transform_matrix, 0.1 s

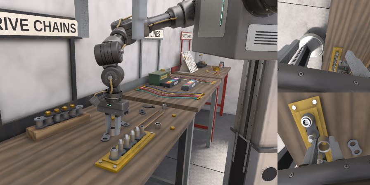R 475 12 97, 0 0 -100, 83 -55 0, 27. L 481 380 448, -1 0 -100, 77 -64 0, 110. Base. Camera 470 760 440, -11 -96 -25, -99 11 3
right matrix: 0.552 0.834 0.004 0.475 0.833 -0.553 0.005 0.012 0.006 0.001 -1.000 0.097; gripper: 0.027
left matrix: 0.643 0.766 -0.006 0.481 0.765 -0.643 -0.004 0.380 -0.007 -0.002 -1.000 0.448; gripper: 0.110
base: 0.000 0.000 0.000

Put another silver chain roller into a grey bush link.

right matrix: 0.552 0.834 -0.001 0.453 0.834 -0.552 0.005 0.027 0.003 -0.003 -1.000 0.097; gripper: 0.000
left matrix: 0.643 0.765 -0.005 0.481 0.765 -0.643 -0.004 0.380 -0.006 -0.002 -1.000 0.448
